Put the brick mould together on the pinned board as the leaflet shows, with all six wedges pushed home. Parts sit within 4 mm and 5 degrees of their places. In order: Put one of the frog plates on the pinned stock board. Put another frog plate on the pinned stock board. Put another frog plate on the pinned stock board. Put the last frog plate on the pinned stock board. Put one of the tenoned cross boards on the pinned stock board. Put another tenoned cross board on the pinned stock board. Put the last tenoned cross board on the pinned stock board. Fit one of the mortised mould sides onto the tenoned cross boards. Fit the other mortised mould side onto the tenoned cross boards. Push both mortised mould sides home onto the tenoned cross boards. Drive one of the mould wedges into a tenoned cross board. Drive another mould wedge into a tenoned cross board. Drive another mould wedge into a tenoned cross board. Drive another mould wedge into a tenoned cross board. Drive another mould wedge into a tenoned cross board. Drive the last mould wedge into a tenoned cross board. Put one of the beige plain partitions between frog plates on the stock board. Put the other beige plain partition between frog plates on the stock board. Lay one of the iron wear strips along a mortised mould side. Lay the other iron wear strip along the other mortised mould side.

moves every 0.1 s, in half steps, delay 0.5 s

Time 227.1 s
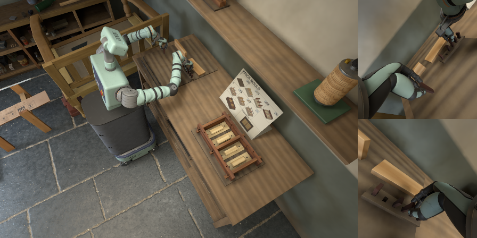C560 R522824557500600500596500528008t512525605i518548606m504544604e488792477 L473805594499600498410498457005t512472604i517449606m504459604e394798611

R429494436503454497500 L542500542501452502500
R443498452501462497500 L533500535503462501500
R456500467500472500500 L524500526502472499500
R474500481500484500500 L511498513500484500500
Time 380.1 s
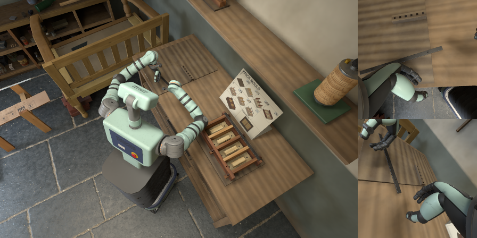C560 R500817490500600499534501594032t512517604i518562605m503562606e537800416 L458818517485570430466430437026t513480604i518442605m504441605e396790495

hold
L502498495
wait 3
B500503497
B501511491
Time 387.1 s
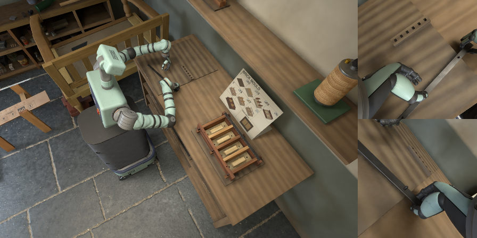C560 R495845514500600500577500564000t513533602i517546603m504543603e485813425 L471827556452570447439430463026t513480604i518442605m504441605e405797570

Rt500508498
Ri499493498m500499500
hold
Rt501509497i499492497m500498499
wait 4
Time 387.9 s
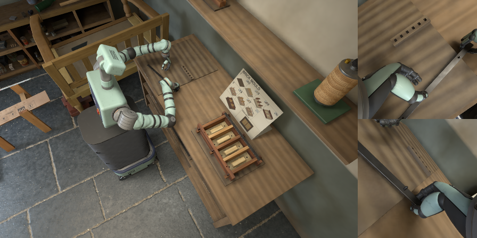C560 R495845514500600500577500564000t512533603i517546604m504542603e485813425 L471827556452570447439430463026t513480604i518442605m504441605e405797570

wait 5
R497486497507500489500
R497476497512500479500
R495472498512498474500
R495472498512498474500t500508497m500498499
R495472498512498474500
R495472498514498474500
R495474498515496476500e507496489
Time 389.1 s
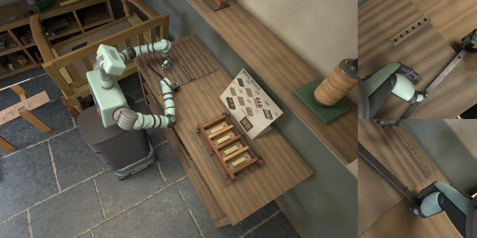C560 R495843514505600503576494564000t512533603i517545604m504542603e485814424 L471827556452570447439430463026t513480604i518442605m504441605e405797570

R496474499513496476500e507494491
R496476499514496474500e505498490
R495482498518496472500e503500484
R494488496522494471500e503502480
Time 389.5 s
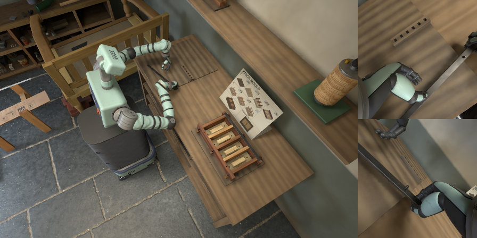C560 R495837514525596513572473564000t512535603i517545604m504541603e484815421 L471827556452570447439430463026t513480604i518442605m504441605e405797570

R494494496524494470500t500506498m500499500e502504480
R497498497521496476500
R497498497515496482500t499506498
R497496497507498491500
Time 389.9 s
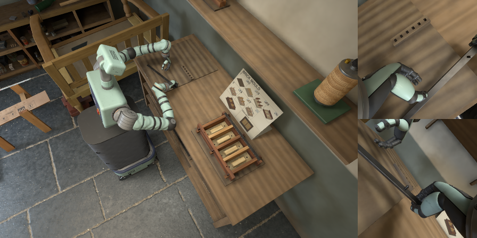C560 R494833515542587524563453561000t512535603i517544604m504541603e485815419 L471827556452570447439430463026t513480604i518442605m504441605e405797570

R499496498503498497500
R499496498
hold
hold
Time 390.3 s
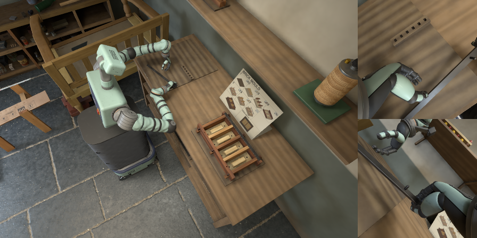C560 R494832515557573539550432554000t512535603i517544604m504541603e485816415 L471827556452570447439430463026t513480604i518442605m504441605e405797570

L490508489498500501500
L481518481
L478518480497500503500e488524496
L481516481
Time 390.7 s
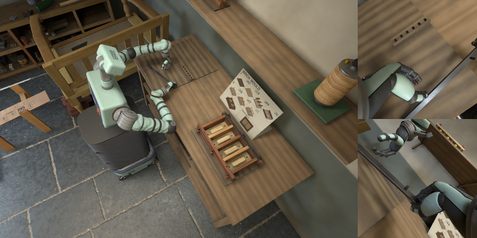C560 R494831515558570541547430553000t512535603i517544604m504541603e485816414 L471827556452570447439430463026t513480604i518442605m504441605e405797570

L489508487498500501500
hold
hold
hold
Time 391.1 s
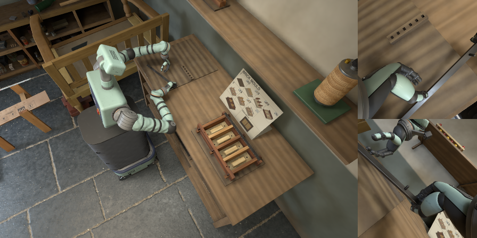C560 R494831515558570541547430553000t512535603i517544604m504541603e485816414 L468830553451568445440429464026t513480604i518442605m504441605e403800570

hold
L494504494498500501500
L490508489
L489510487500498500500
L489508487
L490506489
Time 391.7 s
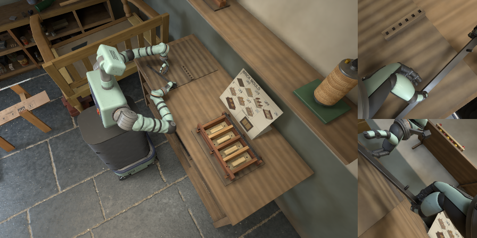C560 R494831515558570541547430553000t512535603i517544604m504541603e485816414 L467832551451568445440428465026t513480604i518442605m504441605e402802569

L493506492
L496502495
L497498497
hold
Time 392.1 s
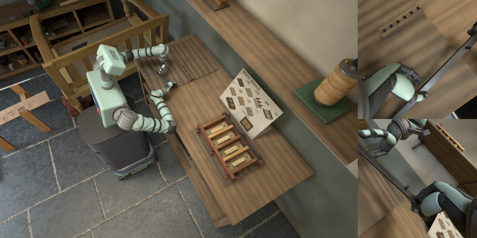C560 R494831515558570541547430553000t512535603i517544604m504541603e485816414 L465834549452567444441428465026t513480604i518442605m504441605e400804569

hold
Lt500497500i500503500m500502500
Lt500495500i500505500m500505500
Rt499506498 Lt500495500i500505500
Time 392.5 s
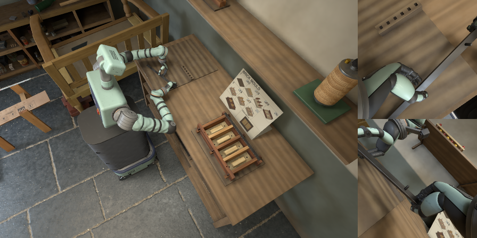C560 R494831515558570541547430553000t512535603i517544604m504541603e485816414 L464836548452567444441428465026t513480604i518442605m504441605e399805569

Lt500495500i500505500m500505500
Lt500496500i500505500m500505500
Lt500496500i500505500m500505500
Rt499507498 Lt500496500i500506500m500505500
Lt500496500i500506500m500505500
Lt500496500i500506500m500505500
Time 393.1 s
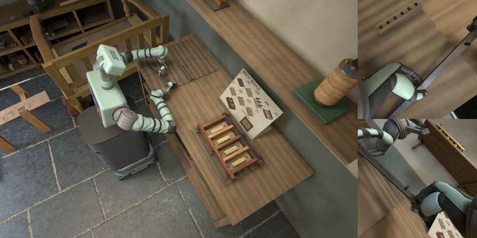C560 R494831515558570541547430553000t512535603i517544604m504541603e485816414 L464836548452567444441428465016t513475604i518447605m504446605e399805569

Ri500493498 Lt500495500i500505500m500505500
Lt500500499i500502499m500505500
Lt500494498i499505498m500501499
Rt499508497m500498499 Lt501489496i499508496m500502498
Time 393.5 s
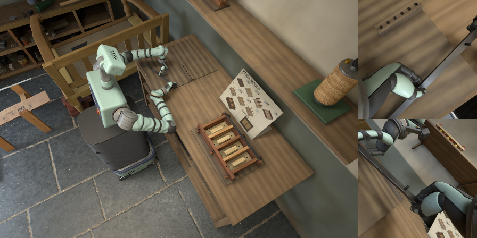C560 R494831515558570541547430553000t511535603i517544604m504541603e485816415 L464836548452567444441428465006t513471605i518453606m504452605e399805569

Lt502484494i499509496
Li499508496m500502498
Rm500498500
Lt501486495
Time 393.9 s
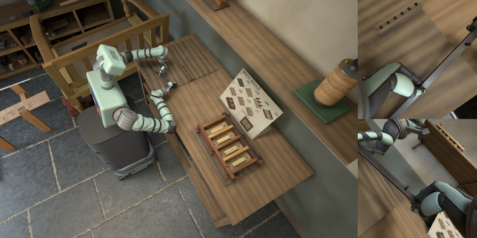C560 R494831515558570541547430553000t511534603i517544604m504541603e485816415 L464836548451567444441428465002t513471605i518456606m504456606e399805569

hold
hold
hold
hold
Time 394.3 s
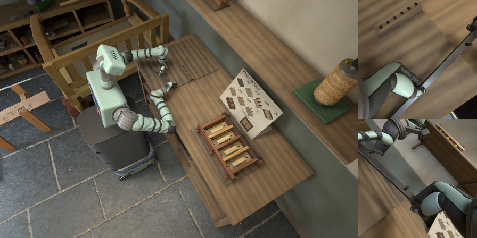C560 R494831515558570541547430553000t511534603i517544604m504541603e485816415 L464836548451567444441428465001t513470604i517457606m504456604e399805569

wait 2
Rt500504499i500496499
Rt500501500i500499500m500499500
Rt500499500i500501500m500501500
Rt500499500i500501500m500502500
Rt500498499i500502499m500503500 Lt502485495m500501500
Rt500498499i500503499m500504500
Rt500490500i500510500m500513501
Rt501482501i500515502m500515501
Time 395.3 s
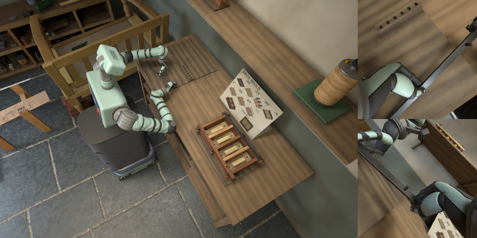C560 R494831515558570541547430553000t512533604i517545605m504540604e485816414 L464836548451567444441428465001t512470604i517457606m504456604e399805569

Rt501482501i500514501m500516501 L499494498
Rt501491501m500512501
hold
hold
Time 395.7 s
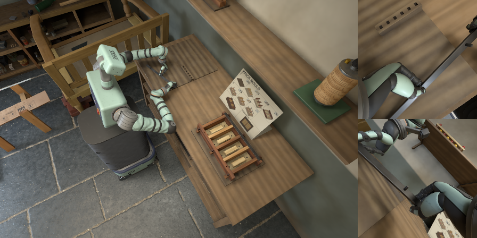C560 R494831515558570541547430553003t512530603i517548604m504544604e485816414 L464836548452567444441428465001t512470604i517457606m504456605e399805569

hold
hold
hold
hold
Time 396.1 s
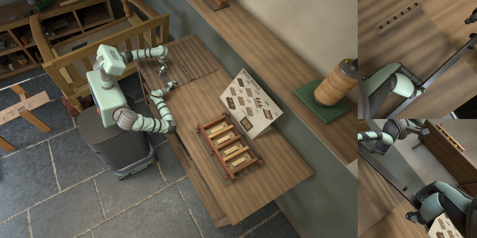C560 R494831515558570541547430553035t512514604i517562605m504562605e485816414 L464836548452567444441428465000t512469604i517457606m504455605e399805569

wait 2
R495490491
R489480481
R486472471
R485466465499500503500e507492478
R501460455493500509500e516480467
R524454441486498520500e527464450
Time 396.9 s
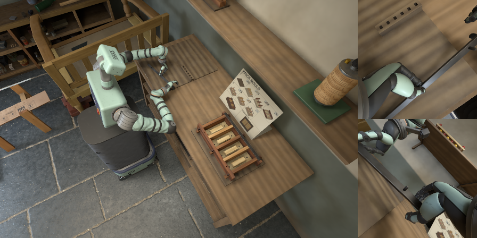C560 R494831514558570541547430553036t513515605i517563605m504564606e485816414 L464836548452567444441428465000t512469604i517457606m504455605e399805569

R536452432483498525500e534450439
R536452434483498523500e531444443 L499496498
R531458444484498521500e525446451
R523468456488500515500e519454464
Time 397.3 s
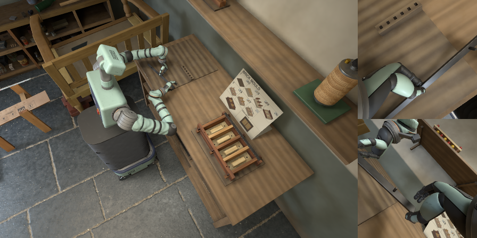C560 R492824507556573539549433555036t513515605i517563605m504564606e487815408 L464836548452567444441428465000t512469604i517457606m504455605e399805569

R513478472493500509500e511470477
hold
hold
hold
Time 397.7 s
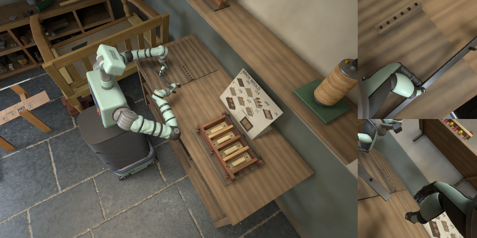C560 R499815493541586530558450564036t513515605i517563605m504564606e494803396 L464836548452567444441428465000t512469604i517457606m504455605e399805569

hold
hold
hold
hold
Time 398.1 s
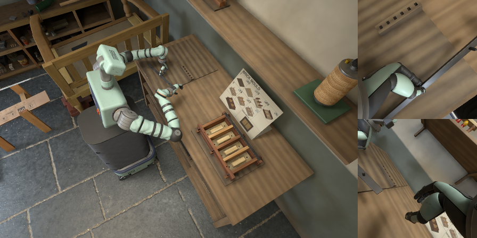C560 R501813490537589527560454565036t513515605i517563605m504564606e495799393 L464836548452567444441428465000t512469604i517457606m503455605e399805569

hold
R497498499
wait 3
R505496477496500506500 L500492500508500493500
R512496456491500512500 L502488499518498485500
R518494436490498514500 L501484497525498481500
R521494427489498517500 L501484497526498478500e488518496
R524494424487498517500 L502484499526496478500e489520493
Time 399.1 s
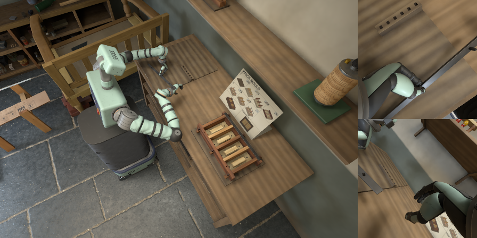C560 R501813490537589527560454565036t513515605i517563605m504564606e495800393 L464836548452567444441428465000t512469604i517457606m503455605e399805569

R524496424485498518500 L502488499528496477500
R524496424485500518500 L502486499528498477500
R525496426487500517500 L502484499526498478500
R523494426487498517500 L502484499526498478500
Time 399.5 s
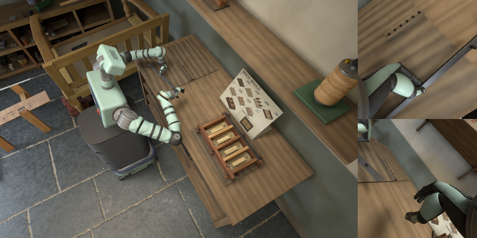C560 R505813477528594521564466569036t513515605i517563605m504564606e494792379 L465834549462582456432443453001t512469604i517457606m503455605e396807569

R522494429487498517500 L501488497528496477500
R519496438488500515500 L501488497526496478500e491522486
R516496448489500512500 L500488500523498481500
R513496457493500509500 L500490500518498485500
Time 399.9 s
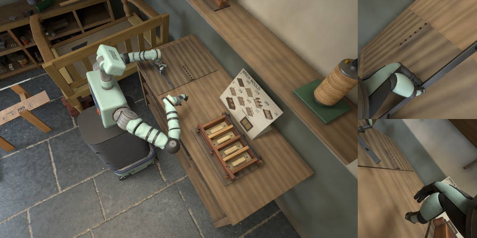C560 R510813460514598511567482572036t513515605i517563605m504564606e489779363 L467832550479594474426467442001t512469604i517457606m503454605e392810569

R508496469494500506500 L500494500513498489500
R503496484 L500494500508500493500
R498496494499500503500
R497498499
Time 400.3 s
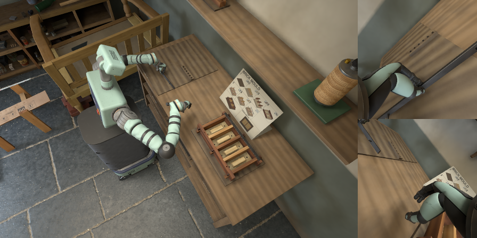C560 R514812446503600503567496574036t513515605i517563605m504564606e483769354 L468831550495600493424491436001t512469604i517457606m503454605e390814567

hold
Lt504486494i500507496
hold
hold
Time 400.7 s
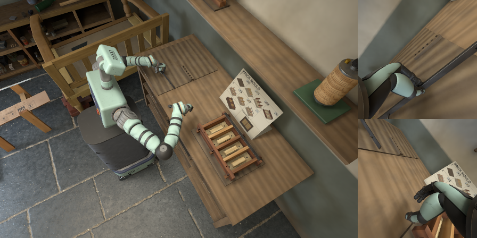C560 R516812442499600500567500574036t513515605i517563605m504564606e481766352 L469830550500600500424500435001t512469604i517457606m503454605e389815566

hold
hold
L496496499t504485495i499505497
hold
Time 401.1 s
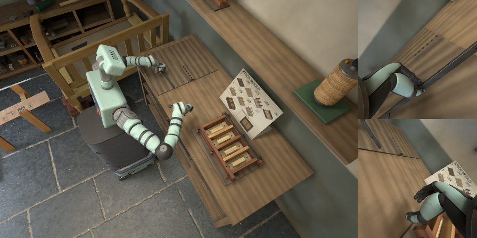C560 R516812442499600500567500574036t513515605i517563605m504564606e481766352 L469830550500600500424500435001t512469604i518458605m503454605e389815566

hold
L498496501
hold
L497490499
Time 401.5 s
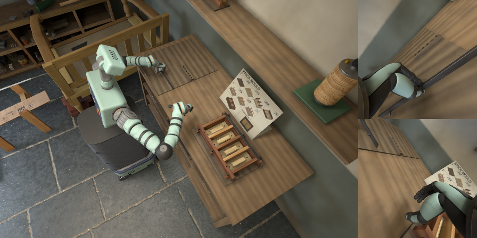C560 R516812442499600500567500574036t513515605i517563605m504564606e481766352 L469831550500600500424500435001t512470604i518458605m503454605e389815566

L497464499
L501438502
L521432505500496500500
L544438510500494500500
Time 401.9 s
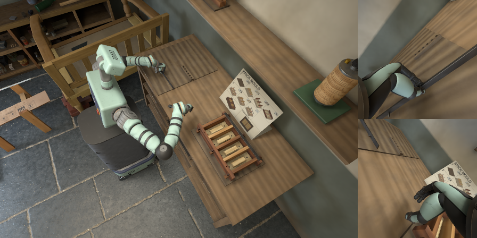C560 R516812442499600500567500574036t513515605i517563605m504564606e481766352 L468831551500600500424500435001t512470604i517458605m503454605e389815566

L569460516500492500500
L590484521500490500500
L597494523500488500500t505484494m500503498
L595496522501488497500
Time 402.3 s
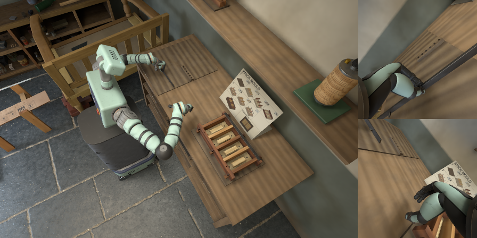C560 R516812442499600500567500574036t513515605i517563605m504564606e481766352 L471821551500600500425500434001t512470604i517458605m503454605e394810568

L585496519501490497500
L574496516501490497500
L558494515503492497500
L542496511
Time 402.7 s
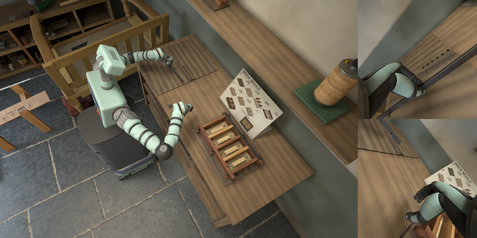C560 R516812442499600500567500574036t513515605i517563605m504564606e481766352 L489816556499600499430498429001t512470604i517458605m503454605e410803563

L521496505501498497500
hold
hold
hold
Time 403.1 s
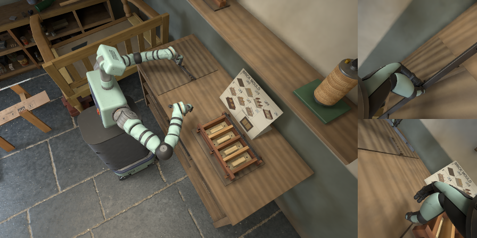C560 R516812442499600500567500574036t513515605i517563605m504564606e481766352 L506816560499600500435499424001t512470604i517458605m503455605e422797557

hold
hold
B500496499
B500489497
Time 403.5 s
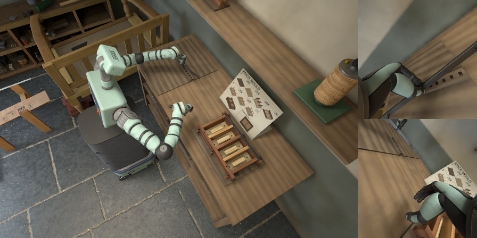C560 R516812442499600500567500574036t513515605i517563605m504564606e481766352 L509816560500600500436500423001t512470604i517458605m503455605e424795555

B500481495
B499473492
B499465490
B499458489
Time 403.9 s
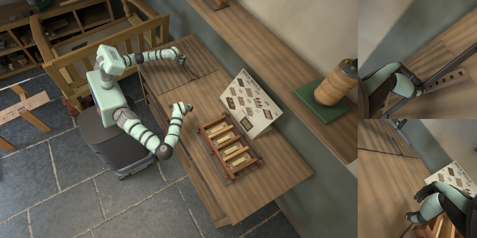C560 R516812442499600500567500574036t513515605i517563605m504564606e481766352 L510817560500600500436500423001t512470604i517458605m503455605e424795555

B498452487
B498447485
B498442484
B498438483
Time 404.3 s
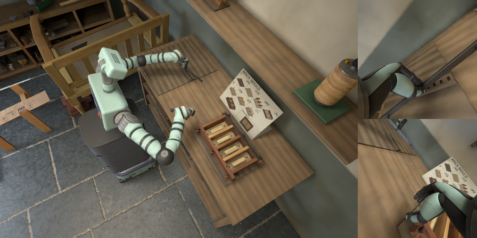C560 R521812428499600500569501572036t513515605i517563605m504564606e484766339 L517817547500600500434500425001t512470604i517458605m503455605e432795543

B498434482
B498432481
B497430481
B497430481
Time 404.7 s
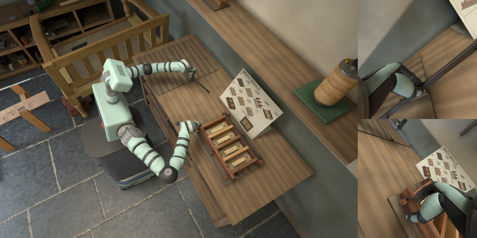C560 R530812401499600500572500569036t513515605i517563605m504564606e489766314 L531817520500600500431500428001t513469604i517458605m503455605e446795520

B498431481
B498432481
B497434481
B498437483
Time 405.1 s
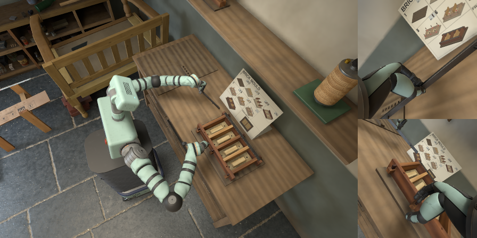C560 R540812365499600500576500565036t513515605i517563605m504564606e494766281 L549817484500600500427500432001t513469604i517457606m503455605e463795489

B498442484
B498447485
B498452487
B499458489
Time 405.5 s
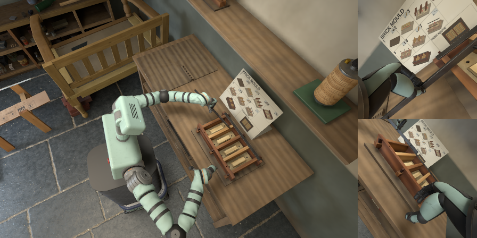C560 R548812328499600501580500561036t513515605i517563605m504564606e498766247 L563817446500600500423500436001t513469604i517457606m503455605e478795457

B499465490
B500473492
B500480494
B500488497
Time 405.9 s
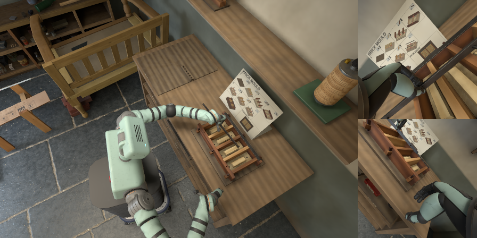C560 R553812299499600501582500557036t513515605i517563605m504564606e499766220 L573816416500600500420500440001t513469604i517457606m503455605e489796431

hold
hold
hold
Lt503485495i500507497m500502500
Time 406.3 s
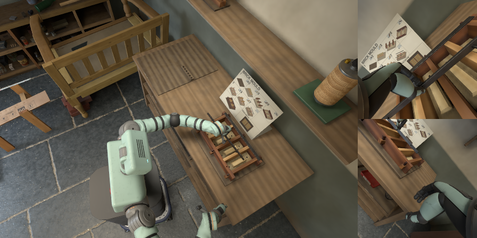C560 R555812283499600501584500555036t513515605i517563605m504564606e499766206 L579816399500600500419500442001t513469604i517457606m503455605e494796417

hold
hold
hold
Lt503485494i499505497m500503498
